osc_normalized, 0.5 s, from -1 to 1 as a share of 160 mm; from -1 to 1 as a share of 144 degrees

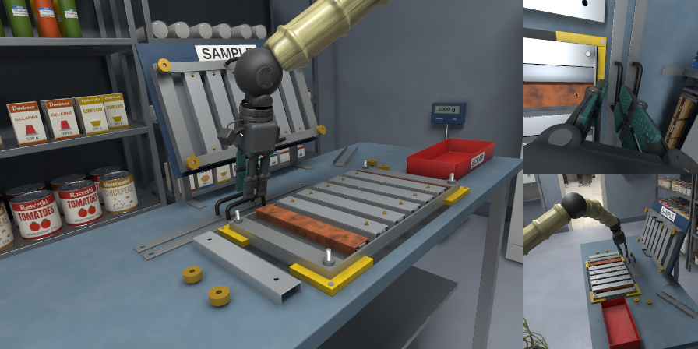R 927 -55 77, 22 -8 -97, 82 -53 23, 24. Base. Camera 577 499 295, 48 -83 -29, -87 -48 -8

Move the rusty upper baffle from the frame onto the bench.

[-0.580, 0.179, 0.044, 0.069, 0.037, -0.367, 0.17, 0.000, 0.000, 0.000]
